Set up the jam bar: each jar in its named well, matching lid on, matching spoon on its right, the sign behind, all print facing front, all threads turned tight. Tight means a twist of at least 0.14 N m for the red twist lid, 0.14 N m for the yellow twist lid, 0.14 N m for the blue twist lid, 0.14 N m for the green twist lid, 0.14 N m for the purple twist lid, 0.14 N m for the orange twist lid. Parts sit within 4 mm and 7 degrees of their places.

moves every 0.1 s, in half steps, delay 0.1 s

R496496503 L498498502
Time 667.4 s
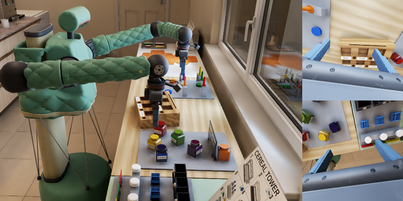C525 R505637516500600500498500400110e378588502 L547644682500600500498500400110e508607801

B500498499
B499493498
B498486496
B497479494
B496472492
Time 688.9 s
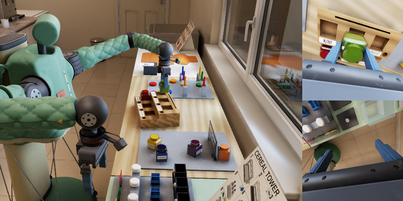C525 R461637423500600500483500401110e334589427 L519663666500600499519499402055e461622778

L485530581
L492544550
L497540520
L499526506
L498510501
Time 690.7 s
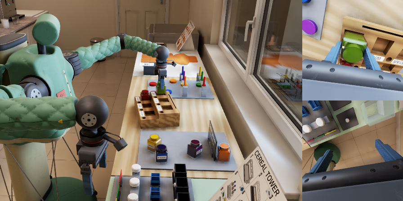C525 R461637423500600500483500401110e334589427 L516674684500600500517500401055e446628789

L497506503
L498508501
L498508501
L500506502
L500506502
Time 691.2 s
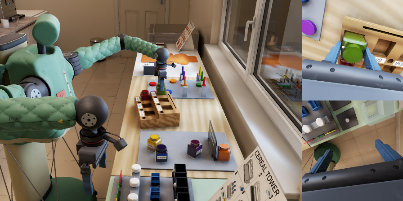C525 R461637423500600500483500401110e334589427 L516677685500600500517500401055e446629789

L498508501
L498508501
L498506501
L498506501
L498506501
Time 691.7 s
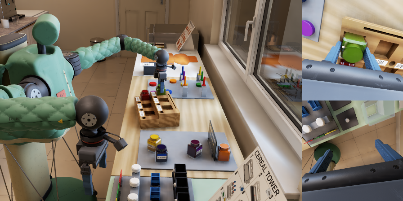C525 R461637423500600500483500401110e334589427 L516680685500600500517500401055e446630789

hold
L500500502
hold
hold
L500496502
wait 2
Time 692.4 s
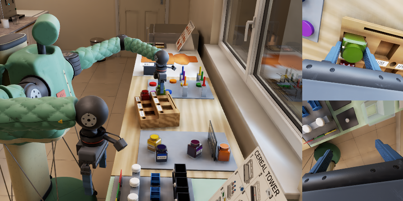C525 R461637423500600500483500401110e334589427 L516680685500600500516500401055e446630789

hold
L498498501500500500514
hold
hold
hold
L500496502
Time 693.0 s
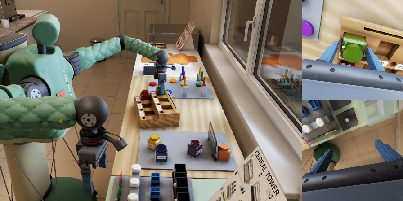C525 R461637423500600500483500401110e334589427 L516680685500600500516500401069e446630789

L500486502498500500500
L498468500
L496442489
L495424468
L491430432500496500500
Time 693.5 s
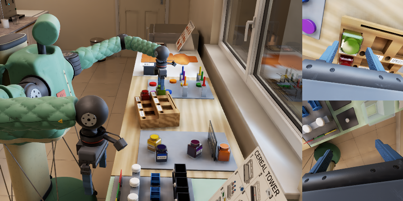C525 R461637423500600500483500401110e334589427 L516671683500600500516500401069e447629789

L491442399500492500506e584468442
L489462382500486500500e593462427
L487478380500478500500
L487490382500474500500
L487496382500472500500
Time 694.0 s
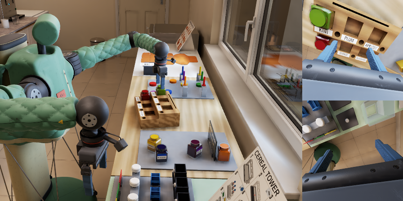C525 R461637422500600500483500401110e334589427 L513660654500600500530500404075e467620773

L487500382498470500500e585480403
L487504382498470500500e579482400
L487508380498470500500e577486393
L487510382498470500500e571490391
L488508384498470500500e564488388
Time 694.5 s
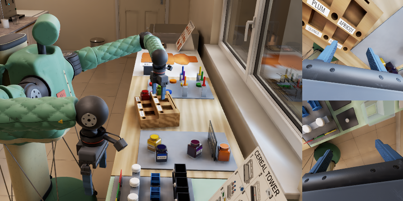C525 R461637422500600500483500401110e334589427 L510662620500600501555500417075e489615748

L488508386498470500500e558490386
L488508386498472500500e552494385
L486510384498472500500e548498382
L488514386498476500500e542500376
L488520386498480500500e535504377
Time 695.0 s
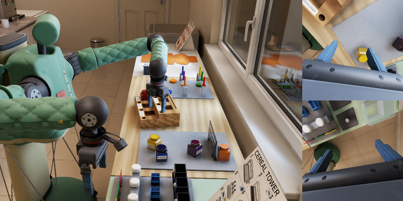C525 R461637422500600500483500401110e334589427 L507665588500600500576500435075e504612717

L487532388498486500500e531516378
L489542401e525524387
L492552428499498498500
L495554460
L499542487498500500500
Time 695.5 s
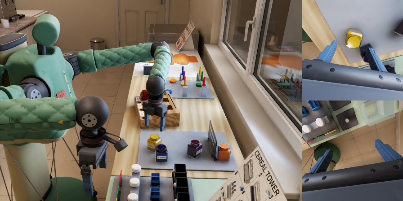C525 R461637422500600500483500401110e334589428 L505677561500600500582500442075e511615689

L498526500
L499510504
L498502501
hold
hold
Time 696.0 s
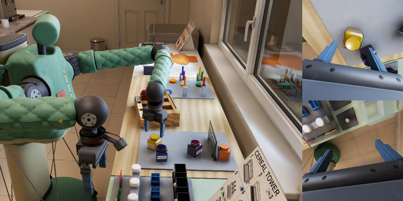C525 R461637422500600500483500401110e334589428 L505683560500600500581500442075e512619686

hold
hold
L499496504
L499496504
L497496503
hold
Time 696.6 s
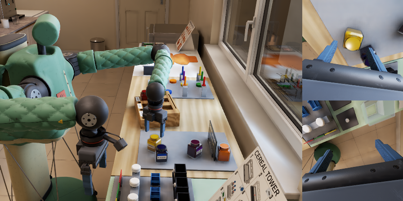C525 R461637423500600500483500401110e334589428 L505683560500600500581500442075e512619687

hold
L500498502
L501510502
L501524502
L500542502
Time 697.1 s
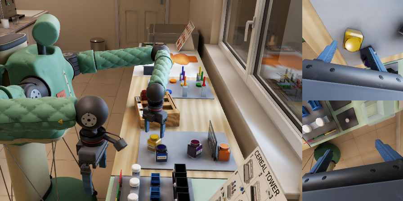C525 R461637422500600500483500401110e334589428 L505685561500600500581500442075e512620687

L500552502e504530484
L498544501
L497526503500500500468
L499510504
hold
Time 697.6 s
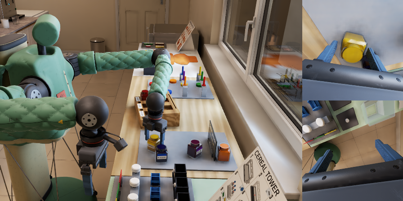C525 R461637422500600500483500401110e334589428 L505695561500600500581500442067e512625686

hold
L498494501
L498482501
L499464506
L497438520
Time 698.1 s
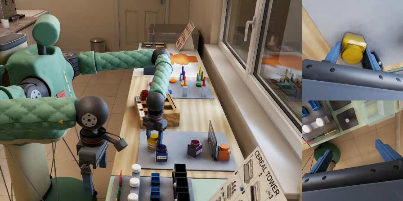C525 R461637422500600500483500401110e334589428 L505694561500600500581500442055e512625686

L494418542500502500500
L491418572500506500500e487462565
L489430598500514500500e480466586
L488450612500524500500e475484597
L489464617500532500500e470496602
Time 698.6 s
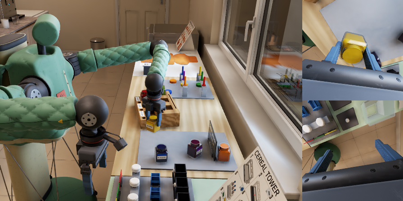C525 R461637423500600500483500401110e334588428 L503676578500600500577499436055e509616702

L487474616502536500500e467504605
L487480616502536500500e461506604
L487484614500538500500e455510604
L487488616500538502500e448516605
L488490619502538500500e443514602
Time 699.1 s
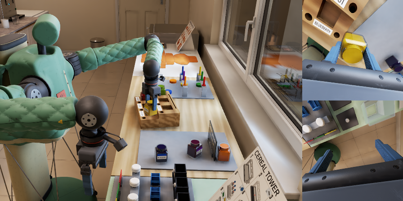C525 R461637422500600500483500401110e334589427 L500670609500600499551499414055e498616733

L488490619502538500500e437516600
L486492618500536500500e429522602
L487498616500532500500e423524599
L487508616502524500500e418522594
L488520610502514500500e418528585
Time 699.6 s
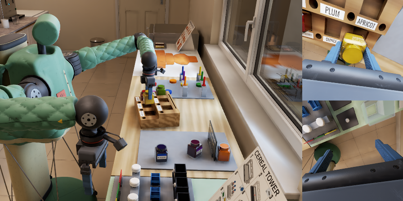C525 R461637423500600500483500401110e334589427 L497670641500600500520499402055e478620762

L491536580e438526561
L495548548
L497542522
L498526508
L497510503
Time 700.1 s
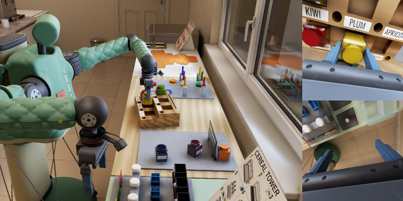C525 R461637422500600500483500401110e334589427 L495680656500600500517500401055e463627777

hold
L500496502
hold
hold
L498496501
hold
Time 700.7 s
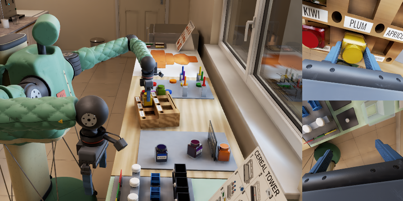C525 R461637423500600500483500401110e334589427 L495681656500600500517500401055e463627778

L498496500
hold
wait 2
L497498503500502500500
L497500503
L499502504
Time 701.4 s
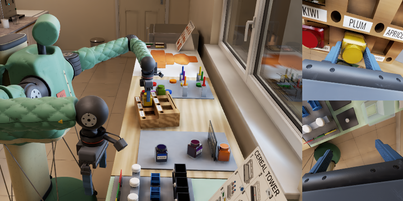C525 R461637423500600500483500401110e334589427 L495682656500600500516500401055e463628777

L499506504
L497508503
L498506501
L498506501
L498508501
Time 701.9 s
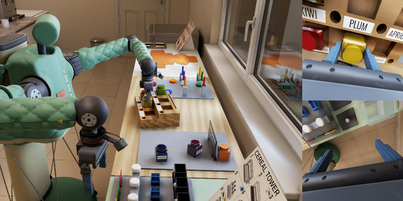C525 R461637423500600500483500401110e334589427 L495684656500600500516500401055e463629778

L500508502
L500508502
L498508501
L498508501
L498506501
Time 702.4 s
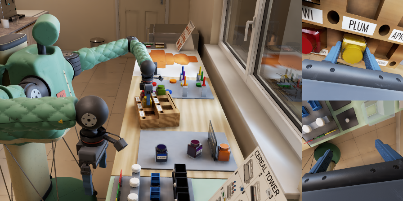C525 R461637423500600500483500401110e334589427 L495687656500600500516500401055e463630778

hold
hold
L500502502500500500514
hold
hold
hold
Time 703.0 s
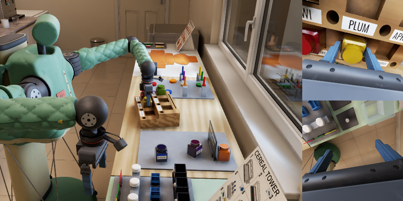C525 R461637423500600500483500401110e334589427 L495688656500600500516500401069e463631778

L497494503
L497480503
L498462500
L501438488e515470487
L505420468498504500500
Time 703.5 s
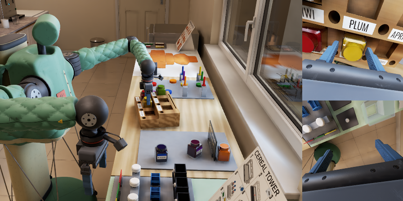C525 R461637423500600500483500401110e334589427 L495685656500600500516500401069e463629778

L508426438500514500500
L512444413500528500500
L514466407500548500500
L512480413500564500506
L509490420500572500500e566494421
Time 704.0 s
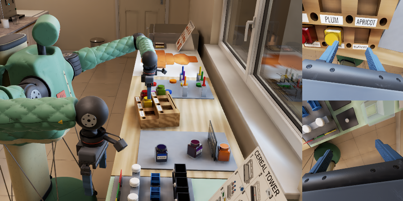C525 R461637422500600500483500401110e334589427 L498669638500600500494500400069e478621762

L507494428500576500500e557494425
L508498430498580500500e551500426
L508502430498580500500
L511500427500580500500
L509502428500578500500
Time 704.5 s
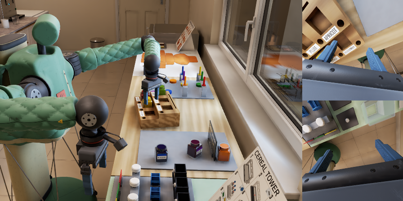C525 R461637423500600500483500401110e334589427 L501668616500600500428500430075e493620742

L509504428498580500500e541514423
L509506428498582500500e537508422
L508504430500580500500
L509506428500580500500
L511504429498578500500
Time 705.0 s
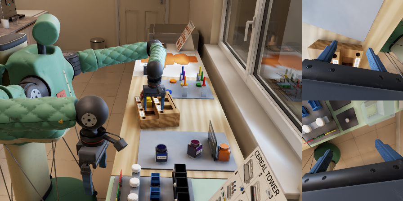C525 R461637423500600500483500401110e334589427 L504670596499600501400499499075e504622722

L508504430498580500500
L509504428499580498500e523510419
L509504428499578498500e520508423
L509504428500580500500e518508416
L509504428500580500500
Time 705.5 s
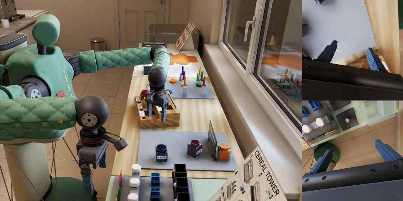C525 R461637422500600500483500401110e334589427 L507671575500600500427500568075e510625701

L510506424498576500500
L512506414498570500500
L513508409499554498500e508508397
L512512404499538498500e504506394
L511524420498520500500
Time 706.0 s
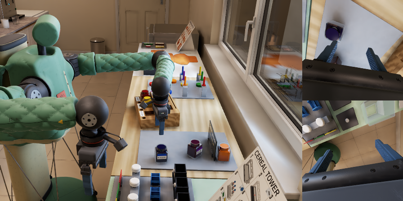C525 R461637422500600500483500401110e334589428 L511674552500600500484499599075e513627678

L508536442
L504534474
L499524496500500498500
hold
L498500501
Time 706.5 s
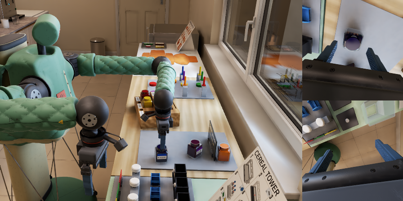C525 R461637423500600500483500401110e334588428 L513682539500600501493499600075e513632666

hold
hold
hold
hold
L499494504
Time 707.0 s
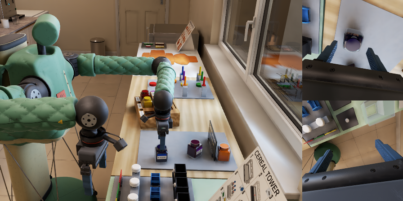C525 R461637422500600500483500401110e334589428 L513683539500600501493499600075e513632665

L499494504
L499496504
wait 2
L500494502
L500484502
L498472501498496500500
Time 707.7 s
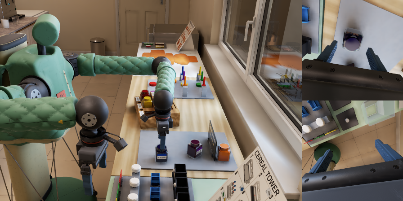C525 R461637422500600500483500401110e334589428 L513682539500600501493499600075e513632666

L498472501498480500500
L497478503500460500500e499488487
L500484502500436500500e499488487
L500488502500418500500e499494487
L500492502500406500500e500502492
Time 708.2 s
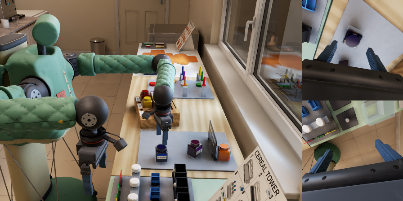C525 R461637423500600500483500401110e334589428 L513677539500600500464500593075e513628666

L498494501500404500500e500502492
L498492501498404500500
L497494503500406500500e499498487
L500494502500418500500
L500498502500430500500
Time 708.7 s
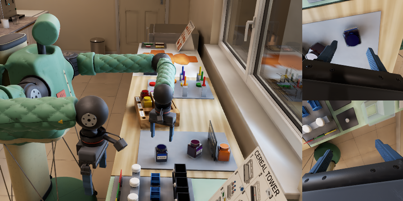C525 R461637423500600500483500401110e334588427 L513676539500600500405500531075e513626666

L497510503500456500500
L497524503500476500500
L500528502500490500500
L500522502e500516490
L498510501e500508492
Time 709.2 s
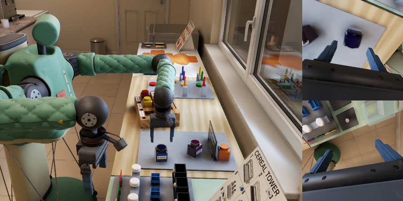C525 R461637423500600500483500401110e334589428 L513680539500600501400500493075e513628666

Le500506492
hold
hold
hold
hold
